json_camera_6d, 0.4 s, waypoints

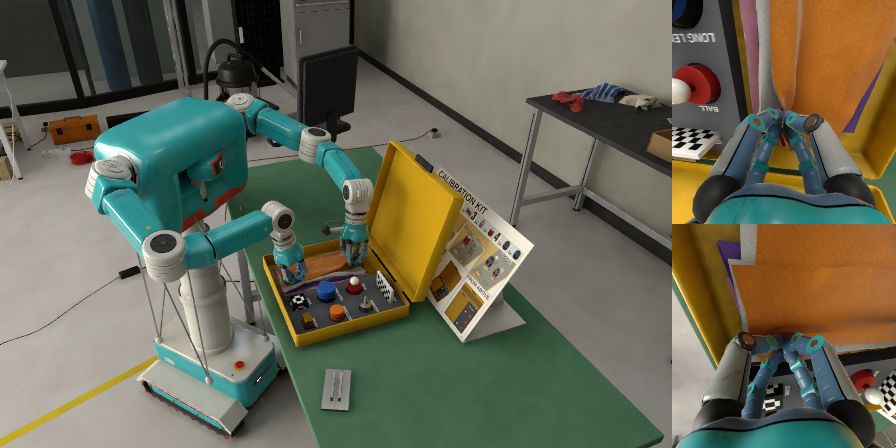R -111 151 1414, 18 80 58, 89 11 -43, 2, tips 0 -10 121, 5 0 120, 0 6 120, -7 0 120. L 48 106 1463, -6 91 41, -91 -22 35, 3, tips 0 7 124, 8 0 124, 0 -10 125, -7 0 124. Base. Camera 952, -1 -83 -56
{"right": {"position": [-0.111, 0.151, 1.414], "rotation": [0.411, -0.595, 0.691, 0.894, 0.112, -0.435], "gripper": 0.002, "thumb": [0.000, -0.010, 0.121], "index": [0.005, 0.000, 0.120], "middle": [0.000, 0.006, 0.120], "ring": [-0.007, 0.000, 0.120]}, "left": {"position": [0.048, 0.106, 1.463], "rotation": [-0.410, 0.356, -0.840, -0.910, -0.216, 0.353], "gripper": 0.003, "thumb": [0.000, 0.007, 0.124], "index": [0.008, 0.000, 0.124], "middle": [0.000, -0.010, 0.125], "ring": [-0.007, 0.000, 0.124]}, "base": [0.000, 0.000, 0.000]}

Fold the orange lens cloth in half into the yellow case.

{"right": {"position": [-0.112, 0.152, 1.417], "rotation": [0.410, -0.606, 0.681, 0.893, 0.116, -0.434], "gripper": 0.000, "thumb": [0.000, 0.002, 0.114], "index": [-0.010, 0.000, 0.109], "middle": [0.000, -0.009, 0.109], "ring": [0.010, 0.000, 0.109]}, "left": {"position": [0.048, 0.105, 1.463], "rotation": [-0.410, 0.357, -0.840, -0.910, -0.216, 0.352], "gripper": 0.000, "thumb": [0.000, -0.013, 0.111], "index": [-0.020, 0.000, 0.105], "middle": [0.000, 0.019, 0.105], "ring": [0.019, 0.000, 0.105]}, "base": [0.000, 0.000, 0.000]}
